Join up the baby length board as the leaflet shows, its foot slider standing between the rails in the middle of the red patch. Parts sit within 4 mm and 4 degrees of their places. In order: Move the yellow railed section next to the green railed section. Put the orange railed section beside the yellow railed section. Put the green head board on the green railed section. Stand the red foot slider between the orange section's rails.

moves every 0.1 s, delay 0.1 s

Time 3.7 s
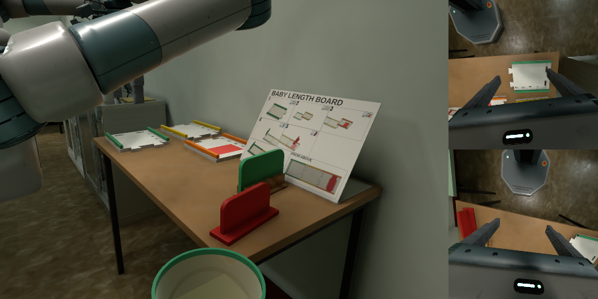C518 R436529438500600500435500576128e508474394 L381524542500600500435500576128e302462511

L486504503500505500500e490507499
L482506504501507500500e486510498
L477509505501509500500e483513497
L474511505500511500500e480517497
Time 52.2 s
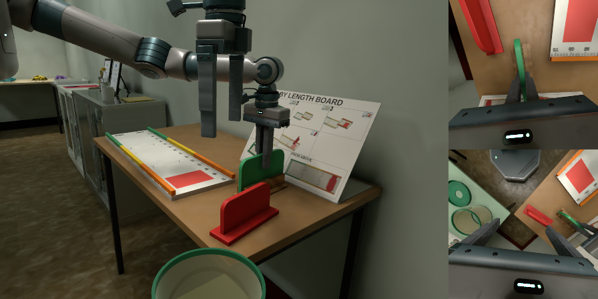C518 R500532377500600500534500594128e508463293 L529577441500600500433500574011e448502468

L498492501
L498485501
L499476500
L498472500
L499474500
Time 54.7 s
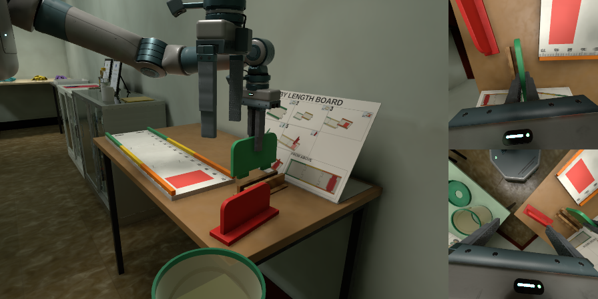C518 R500532377500600500534500594128e508463293 L522565448501600500434501575011e443503483

L447492551
L446492552500502501500
L446493552
L445494553500502501500
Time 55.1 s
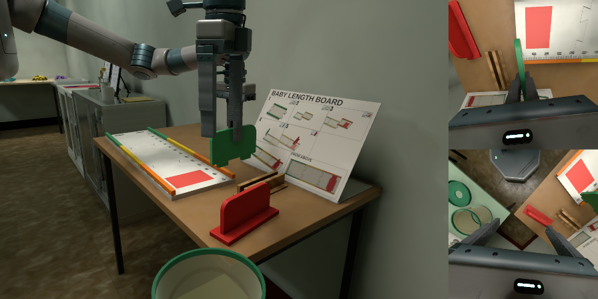C518 R500532377500600500534500594128e507463293 L504562466501600500435501576011e426507506

L445496553e450501548
L446496553e448498546
L446497553500501501500
L446497553
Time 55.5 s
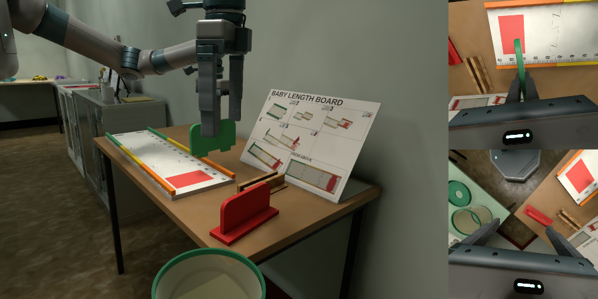C518 R500532377500600500534500594128e507463293 L490562480501600500436501577011e414507518

L446498553500502501500
L446499553
L446498553
L446498553500501500500
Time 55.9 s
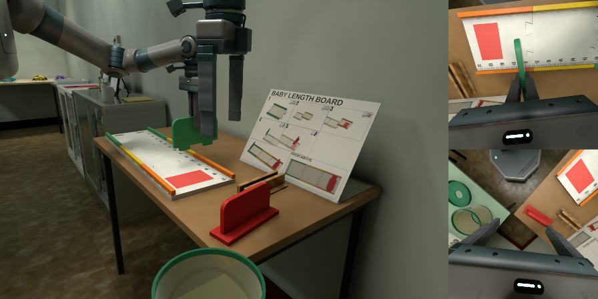C518 R500532377500600500534500594128e507463293 L473561497501600500437501578011e395506530

L446499552500501500500
L447499552500502500500
L447500552e440482520
L447499552e441479518
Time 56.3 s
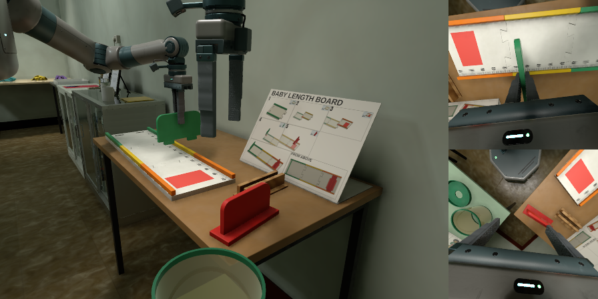C518 R499532377500600500534500594128e507463293 L457561514501600500438501579011e375503539

L447500552500501501500
L447500552
L447500552500501501500
L446501552
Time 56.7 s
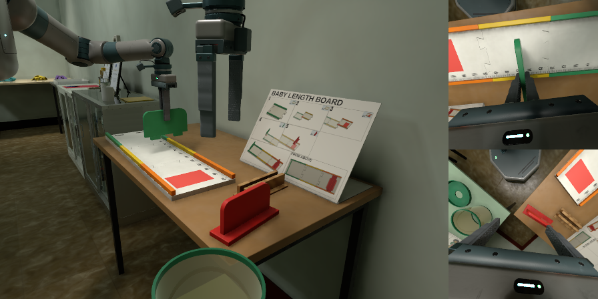C518 R499532377500600500534500594128e507463293 L440562531500600499439501579011e356496545

L447501552501502500500
L446501552
L447502551
L447502551500501500500
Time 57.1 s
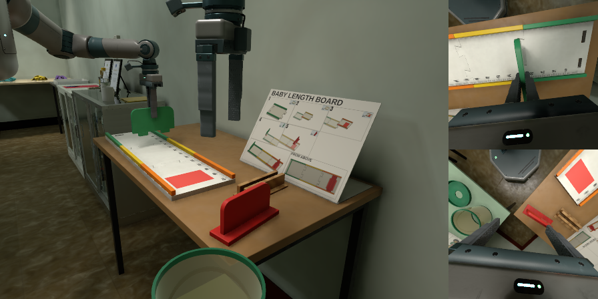C518 R499532377500600500534501594128e507463293 L424563547500600500441501581011e338489546

L448503551
L448504551500501500500
L449505549501501500500
L452505546
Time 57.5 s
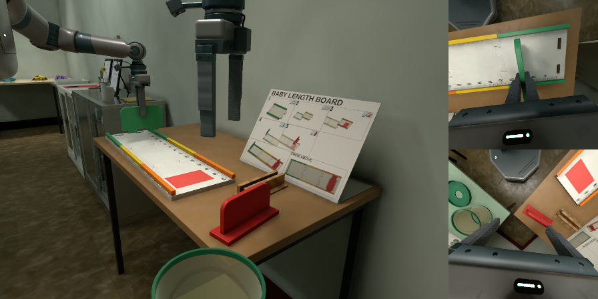C518 R499532377500600499534501594128e507463293 L407564564500600499442501581011e325482545

L458505540501501500500
L465505533
L474504524
L482502517501501501500
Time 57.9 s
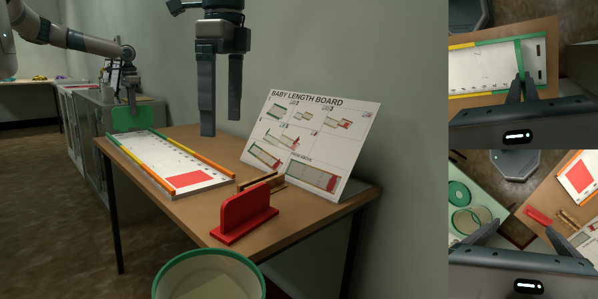C518 R499532377500600499534501594128e507463293 L392567579501600499443501582011e317476544

L490500509
hold
L498498500
hold
